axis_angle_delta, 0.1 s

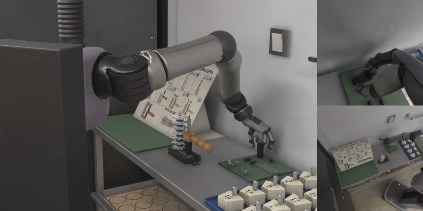R 565 -367 49, 18 -1 -98, -7 -100 0, 36, tips 12 15 105, 19 64 106, 5 64 106, -8 34 55. Base. Camera -939 -747 593, 86 44 -26, 45 -89 0

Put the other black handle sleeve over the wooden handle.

position: 0.0 0.0 0.0; gripper: 3.5; thumb: 0.0 0.3 0.0; index: 0.0 -0.2 0.0; middle: 0.0 -0.2 0.0; ring: -0.1 0.0 0.0
base: 0.0 0.0 0.0
